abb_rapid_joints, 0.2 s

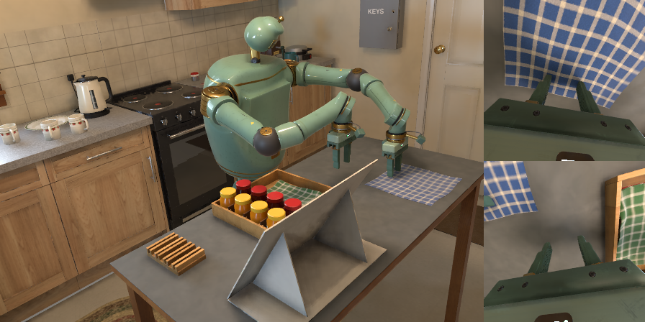R joints 83 19 -71 93 123 -130 -56, 495 -63 94, 0 1 -100, -11 -99 -1, 51. L joints 99 10 -111 53 128 -87 63, 619 104 21, 1 0 -100, -7 -100 0, 49. Torso joints 294. Base. Camera 1129 -1270 716, -62 67 -40, 76 65 -9
T_ROB_R: MoveAbsJ [83.4,19.3,-71.1,93.4,123.3,-130.4,-56.3], vmax, fine, tool0;
T_ROB_R: g_MoveTo 51.0;
T_ROB_L: MoveAbsJ [99.3,9.7,-110.6,53.0,127.9,-86.9,62.9], vmax, fine, tool0;
T_ROB_L: g_MoveTo 49.4;
Set_torso [293.8];
Set_base [0.0,0.0,0.0];

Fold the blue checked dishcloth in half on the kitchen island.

T_ROB_L: MoveAbsJ [98.8,9.5,-110.6,52.7,127.7,-86.6,62.6], vmax, fine, tool0;
Set_base [0.0,0.1,0.0];
